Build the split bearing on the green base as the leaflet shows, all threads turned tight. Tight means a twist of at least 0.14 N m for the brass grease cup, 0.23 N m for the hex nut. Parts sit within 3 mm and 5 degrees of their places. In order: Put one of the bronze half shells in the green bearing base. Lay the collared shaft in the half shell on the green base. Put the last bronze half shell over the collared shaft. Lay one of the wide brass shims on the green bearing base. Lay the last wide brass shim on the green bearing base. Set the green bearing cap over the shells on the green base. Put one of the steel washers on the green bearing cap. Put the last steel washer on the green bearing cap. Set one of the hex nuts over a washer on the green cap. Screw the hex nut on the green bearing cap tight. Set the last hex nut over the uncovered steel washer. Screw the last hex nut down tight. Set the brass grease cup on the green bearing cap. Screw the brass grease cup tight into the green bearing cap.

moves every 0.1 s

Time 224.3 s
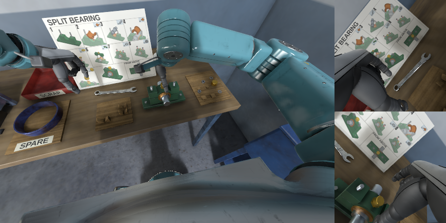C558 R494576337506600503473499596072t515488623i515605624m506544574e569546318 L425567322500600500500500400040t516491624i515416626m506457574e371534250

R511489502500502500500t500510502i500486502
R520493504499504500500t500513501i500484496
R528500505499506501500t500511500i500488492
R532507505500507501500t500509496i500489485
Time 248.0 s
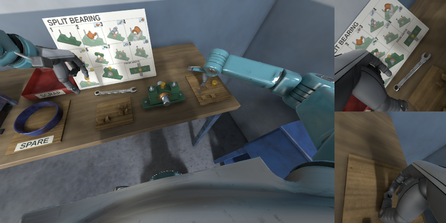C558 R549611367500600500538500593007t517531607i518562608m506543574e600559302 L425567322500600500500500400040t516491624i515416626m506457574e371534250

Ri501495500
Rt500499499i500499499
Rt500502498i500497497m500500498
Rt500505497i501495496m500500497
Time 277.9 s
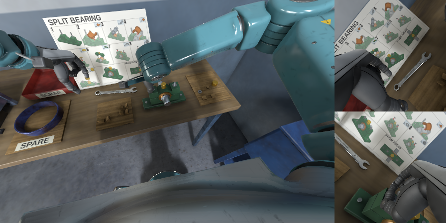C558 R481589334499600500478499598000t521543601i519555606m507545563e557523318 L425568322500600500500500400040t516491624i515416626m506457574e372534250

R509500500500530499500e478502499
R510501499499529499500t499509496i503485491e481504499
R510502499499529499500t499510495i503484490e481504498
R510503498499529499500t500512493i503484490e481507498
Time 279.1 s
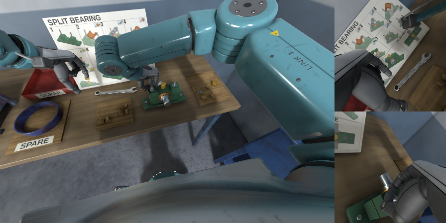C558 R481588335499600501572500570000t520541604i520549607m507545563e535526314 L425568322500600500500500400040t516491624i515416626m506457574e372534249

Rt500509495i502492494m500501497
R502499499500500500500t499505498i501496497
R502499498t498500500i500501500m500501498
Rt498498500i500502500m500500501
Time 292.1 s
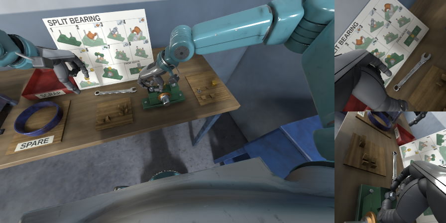C558 R482589333499600500403500526012t517528606i517566608m507543574e575522316 L425567322500600500500500400040t516491624i515416626m506457574e371534250

hold
Rt500504500i500495500
Ri500495500
Ri500501500
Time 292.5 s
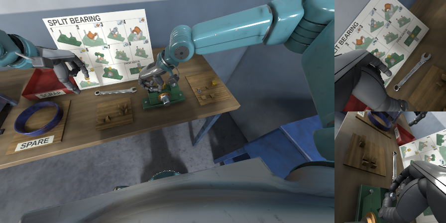C558 R482589333500600500403500526006t517532606i518562608m507543574e575522316 L425567322500600500500500400040t516491624i515416626m506457574e371534250

Rt500502500i500501499
Rt500503500
Rt500503500
Rt501501499i501497499
Rt501507496i502491496m500500498
Rt502513492i503485492m500500497
Rt502515491i503484491m500500497
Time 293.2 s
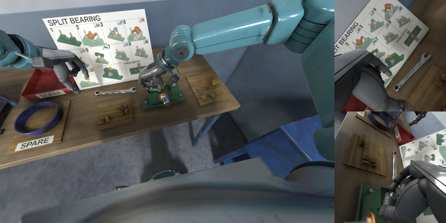C558 R482589333500600500404500526004t518534606i519562607m507543572e575522316 L425567322500600500500500400040t516491624i515416626m506457574e371534250

Rt502516491m500500497
Rm500500497
Rm500500497
Rm500500497
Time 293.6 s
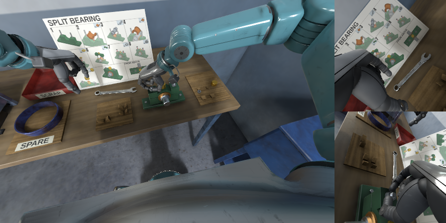C558 R482589333500600500403500526003t518535606i518562608m507544568e575522316 L425567322500600500500500400040t516491624i515416626m506457574e371534250

R500500500500501500500
R500500500500510500500m500500497
R500500500500520500500
R501500500500525500500
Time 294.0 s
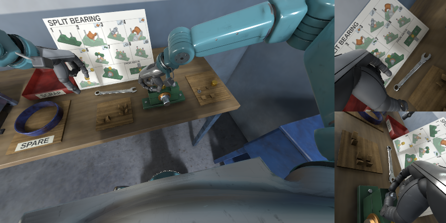C558 R482589333500600500410500544003t516535606i518562608m507544565e574520316 L425567322500600500500500400040t516491624i515416626m506457574e371534250

R501500501500527500500m500501498
R501500502500528500500e490496501
R502500502500528500500
R503500503500527500500
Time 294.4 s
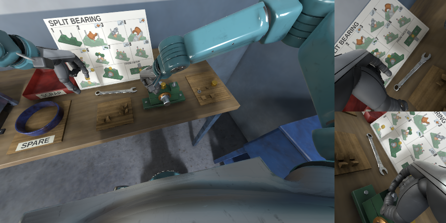C558 R482589333499600500433500574001t519537605i519562608m507545563e570519317 L425568322500600500500500400040t516491624i515416626m506457574e372534250

R504500503500528500500
R505500503500528500500e481497501
R506500504500528500500
R507500504500528500500
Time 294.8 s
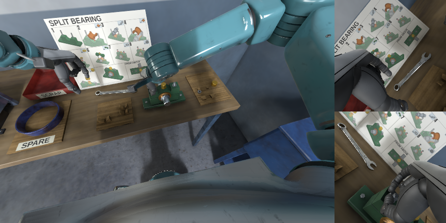C558 R481590333499600500461499592000t517537605i519561607m507545563e562519317 L425568323500600500500500400040t516491624i515416626m506457574e372534250

R508500504500528499500
R509500503499522499500i502486491
R510499501499515499500t499507497i502486492
R510500500500511500500t499507497
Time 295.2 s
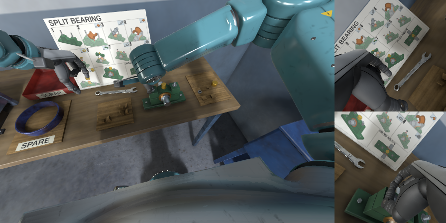C558 R481589334499600501492499600000t521545602i520556606m507545563e554519317 L425568322500600500500500400040t516491624i515416626m506457574e372534250

R510501500500510499500t499508496i502486492e496496499
R510501499499510499500t499510495i502485492
R511501499499511499500
R511502499499516499500t500511494i503485491
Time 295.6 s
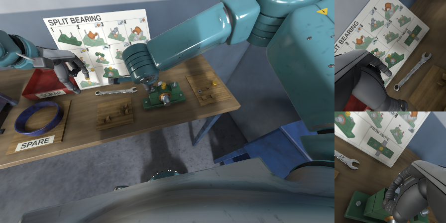C558 R481589334499600501507499600000t520545604i519554607m507545563e550518316 L425568322500600500500500400040t516491624i515416626m506457574e372534250

R512502498499523499500t500512492i503485490
R512503497499527499500i503485491
R512503497499528499500
R512503496498528500500e486505498
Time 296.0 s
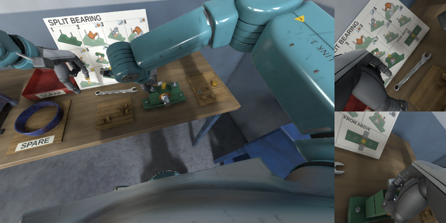C558 R481588334499600501543499591000t520544604i520552606m507545563e542521316 L425568322500600500500500400040t516491624i515416626m506457574e372534250

R513503496498527499500t501513492
R513503495499518499500
Rt501514491
hold
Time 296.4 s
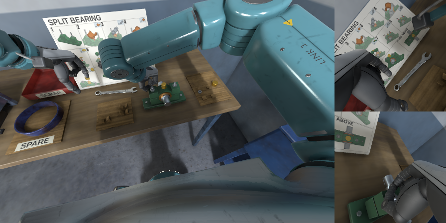C558 R481588334498600502559500580000t520543604i520551607m507545563e537522314 L426568322500600500500500400040t516491624i515416626m506457574e372534249

R503499499500500500500
Rt501513491i503488491
Ri503489491
Rt501512491
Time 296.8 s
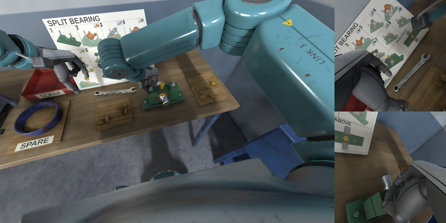C558 R480588335498600502559499581000t520543604i519552607m507545563e536522315 L425568322500600500500500400040t516491624i515416626m506457574e371534250

Ri503490491
hold
Rt500504497i502496496m500500502
Rt498492501i499507500m500499508
Rt498484503i498515502m500498508
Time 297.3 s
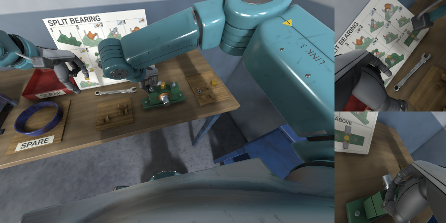C558 R480588335498600502559500580000t520543603i520553606m507544564e536522315 L425568322500600500500500400040t516491624i515416626m506457574e371534250

Rt498485504m500499508
Rt499489503
Rt499495500
hold
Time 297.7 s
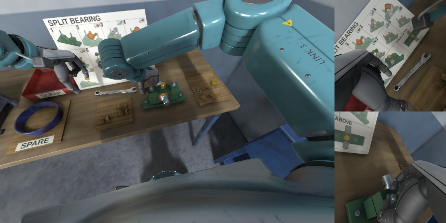C558 R480588334498600502559500581013t517527607i518567608m507543574e536522315 L425568322500600500500500400040t516491624i515416626m506457574e371534250

R501500499500497500500t500500499i500499500
R504503498499486499500t500501500
R506505498498474498500
R504504499498469499500
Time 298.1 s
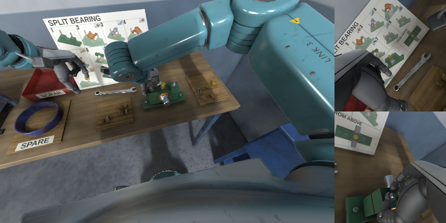C558 R482589334499600500542500591013t517527606i518567608m507543574e541521316 L425568322500600500500500400040t516491624i515416626m506457574e371534250

R501501499499471500500e524493503
R500499500500483500500
R500500500500494500500
hold
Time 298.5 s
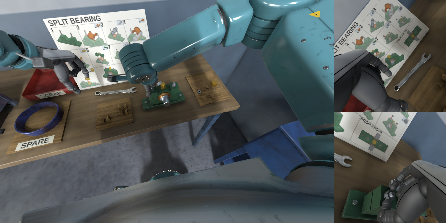C558 R482590334500600499516501599013t517527606i518567608m507543574e548520317 L425568322500600500500500400040t516491624i515416626m506457574e371534250

hold
hold
hold
hold
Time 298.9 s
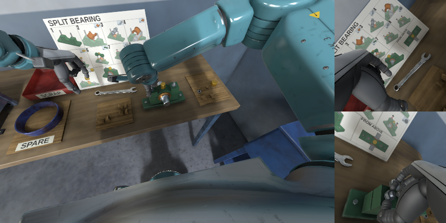C558 R482590334500600499516501599013t517527606i518567608m507543574e548520317 L425568322500600500500500400040t516491624i515416626m506457574e371534250

R499500500
hold
hold
R500500500500497500500
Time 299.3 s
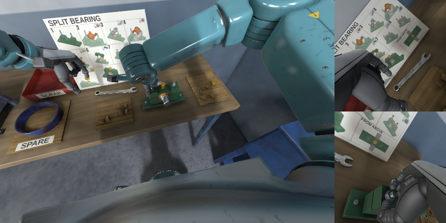C558 R482590334500600499516501599013t517527606i518567608m507543574e548520317 L425568322500600500500500400040t516491624i515416626m506457574e371534250

R499500500500479500500
R499500501500460500500
R500500501500451501500e543499501
R500500500500450501500
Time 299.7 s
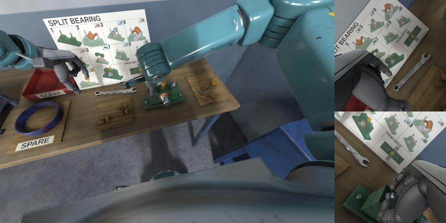C558 R482590334500600499469501595013t517527606i518567608m507543574e559519317 L425568322500600500500500400040t516491624i515416626m506457574e371534250

R500500499500450501500i499500500e537501497
R500500500500451501500
R500500500500457501500e516494496
R499500500500463501500
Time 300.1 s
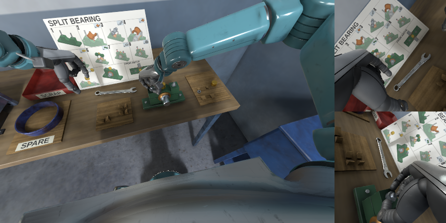C558 R481590334500600499415500553012t517527606i517566607m507543574e571519316 L425568322500600500500500400040t516491624i515416626m506457574e371534250

R499499500500467501500
R499499501500478501500
R500500501500491500500t500501500i500499500
Rt501505500i501495500
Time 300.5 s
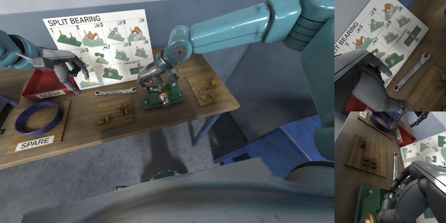C558 R481590334499600499403500523012t517528606i517566608m507543574e573521316 L425568322500600500500500400040t516491624i515416626m506457574e371534250

hold
Rt500501500i500495500
Rt500498500i500495500
Ri501495500
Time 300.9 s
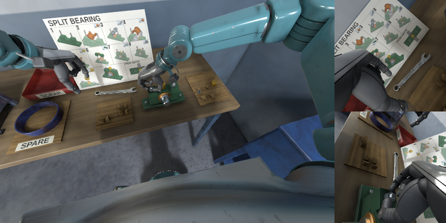C558 R481590334500600499403500523007t517529606i518560608m507543574e573521316 L425568322500600500500500400040t516491624i515416626m506457574e371534250

Ri501495500
Rt501505499i501496498
Rt501512495i502491494m500500497
Rt502518492i503485490
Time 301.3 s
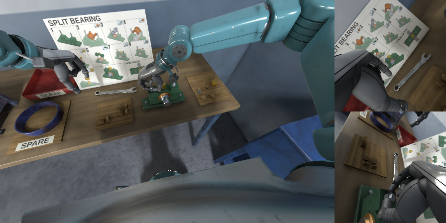C558 R481590334500600499403500523005t518530606i519558608m507543573e573521316 L425568322500600500500500400040t516491624i515416626m506457574e371534250

Ri503485490m500500497
Rt501518491i503482489m500500497
Ri504482488m500500497
Rm500500497
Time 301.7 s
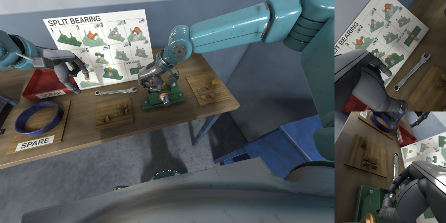C558 R481589334500600499403500523004t517531607i518559609m507543569e573521316 L425568322500600500500500400040t516491624i515416626m506457574e371534250

Rt502517490m500500497
hold
R499501500500509500500m500500497
R500501500500520499500
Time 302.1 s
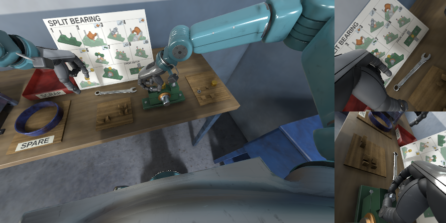C558 R481589334500600499403500524004t517532607i518559609m507543566e573520316 L425568322500600500500500400040t516491624i515416626m506457574e371534250

R500501500500525499500
R500501501500527500500m500501498
R500501501500528500500
R501501502500527500500e489497501
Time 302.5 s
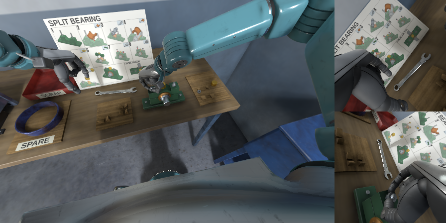C558 R481589333500600499421500561005t514532607i519559609m507544563e570516316 L425568322500600500500500400040t516491624i515416626m506457574e371534250

R501501503500522500500
R502501503500515500500
R502501503500511499500t508517489i503482488m500501500
R502501503500510499500
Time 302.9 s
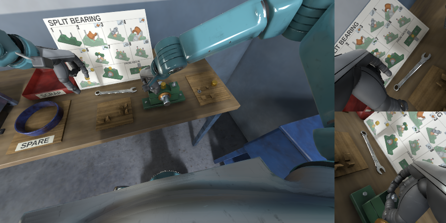C558 R481589333499600500438500578004t512532607i519558609m507544563e566515316 L425567322500600500500500400040t516491624i515416626m506457574e371534250

R503501503500510500500
R503501503500510500500
R503501503500510499500
R504500502500510499500t503515491i503484489
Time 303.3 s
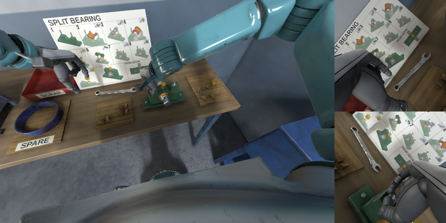C558 R481589333499600500447500585002t518534606i519557608m507545563e563516316 L425568322500600500500500400040t516491624i515416626m506457574e372534250

R505500502500510500500
R505500502500510500500
R506501502499510499500t500510495e493496499
R507500501499510499500t499508497i503485490e494496499
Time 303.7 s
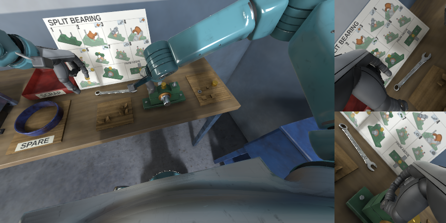C558 R481589333499600500459500591000t521542601i519554607m507545563e560515316 L425568322500600500500500400040t516491624i515416626m506457574e372534250

R507501501500515499500e491500500
R507501501500523499500t499509496i503484490e484501500
R507502500499527500500t499510495i503484489e480500499
R508502500499528500500i503483489
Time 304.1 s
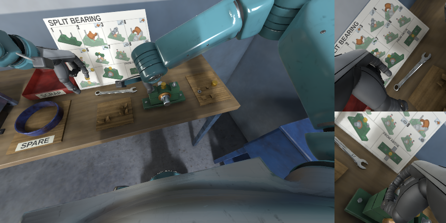C558 R480589334499600500488500599000t520543602i520553608m507545563e553515316 L425568322500600500500500400040t516491624i515416626m506457574e372534250

R508502500499527499500t500511495
R508502499499527499500t500511494
R508503498499528499500t500513493i503484489
R508504498499528499500
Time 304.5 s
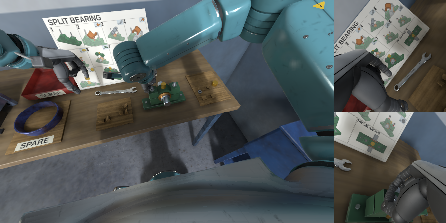C558 R480588334499600500522500597000t520541604i520550607m507545563e544516315 L425567322500600500500500400040t516491624i515416626m506457574e372534250

R508504497499528499500t501514492e482506497
R509504497499528499500e482504496
R509504496499528499500e484508497
R509504496499520498500e492512500
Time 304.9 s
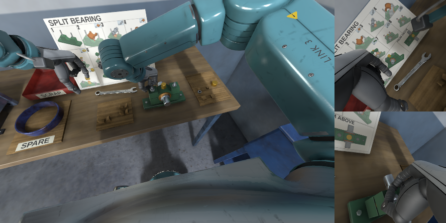C558 R480589335499600501563500578000t519541604i520549607m507545563e535519313 L425568322500600500500500400040t516491624i515416626m506457574e372534250

hold
hold
Ri503487490
R502499499500500500500t501514491i503488490
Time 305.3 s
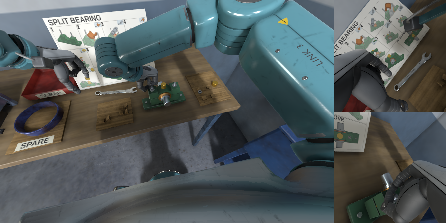C558 R480589334499600501568500573000t519541604i520549606m507545563e533520313 L425568322500600500500500400040t516491624i515416626m506457574e372534250

Rt501513491i503489490
Rt501512491i503489490
Ri503490490
Rt501511492i503491491
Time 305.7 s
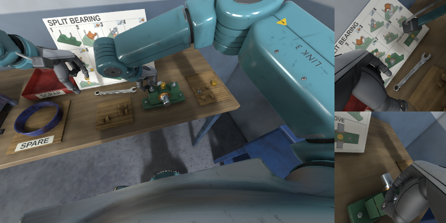C558 R480588335499600501568499574000t519541604i520549606m507545563e532521313 L425568322500600500500500400040t516491624i515416626m506457574e372534250

R500500500500500500500t500507495i502495495m500501498
Rt499502498i501499498m500501497
Rt499497500i501503500
Rt498494502i500505502m500500499
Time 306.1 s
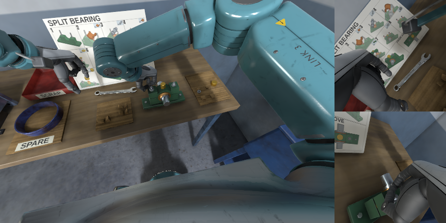C558 R479588335499600502568499573000t519540602i520552606m507546560e532521313 L425568322500600500500500400040t516491624i515416626m506457574e371534250

R500500499t499494502m500499503
Rt499496502i499503502m500499504
Rt500494502i499508502m499500506
Rt500490502i498513501m499499509
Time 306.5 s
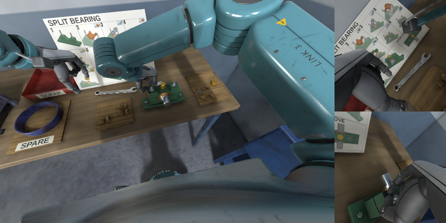C558 R479588335499600501568499573003t517533605i519557608m507545564e532521313 L425568322500600500500500400040t516491624i515416626m506457574e371534250

Rt500491502i499513500m500500507
Rt500495500i499507499m500500506
Rt500499500i499502500m500499504
R505501499499489500500e514501505
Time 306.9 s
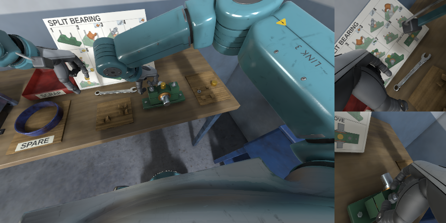C558 R479588335499600501568499574016t518525606i518569608m506544573e532521313 L425568322500600500500500400040t516491624i515416626m506457574e371534250

R511502497498473499500t500501500i500499500
R511502497499463499500e539498510
R505501498499461500500
R501501499499472500500i500499500
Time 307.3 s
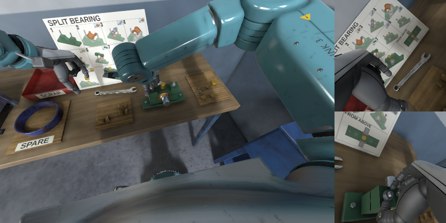C558 R483589334500600500533500594015t518526606i518568608m506543574e546520317 L425567322500600500500500400040t516491624i515416626m506457574e371534250

Rt500501500
R500500500500498501500
hold
hold
